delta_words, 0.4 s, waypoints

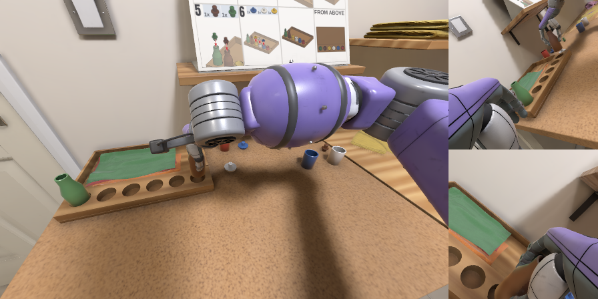R -73 262 319, -5 99 16, -36 -17 92, 34, tips 15 20 124, 24 69 125, 6 69 125, -10 43 56. L -455 273 70, 16 94 30, -44 34 -83, 51, tips 15 -14 124, 21 -80 125, 4 -80 125, -13 -81 122. Base. Head -17 36. Camera 371, 0 59 81, 100 0 0

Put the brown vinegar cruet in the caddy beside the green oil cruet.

R left 154 down 4 near 36 ccw 4 close 15t502522495i499490498m499491497r500499501 L right 0 tipaway 0 close 1t500500500i500501500m500501500r500501500
